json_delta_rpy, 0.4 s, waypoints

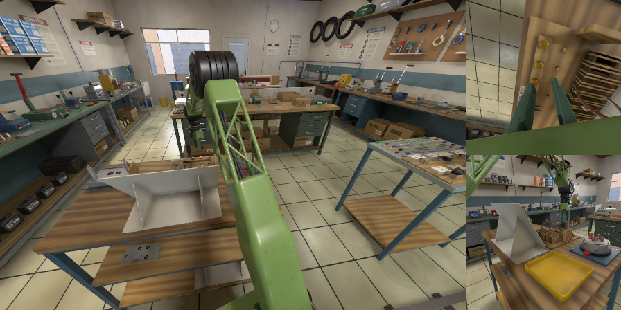R 925 47 113, 0 0 -100, -96 -29 0, 28. Base. Head -22 32. Camera 23 162 623, 78 -31 -54, -37 -93 0

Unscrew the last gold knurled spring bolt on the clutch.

{"arm": {"position": {"x": -42.2, "y": -70.3, "z": 21.8}, "rotation": {"roll": 0.1, "pitch": 0.4, "yaw": -34.1}}, "base": {"forward": 0.0, "left": -0.1, "turn_left": 0.0}}
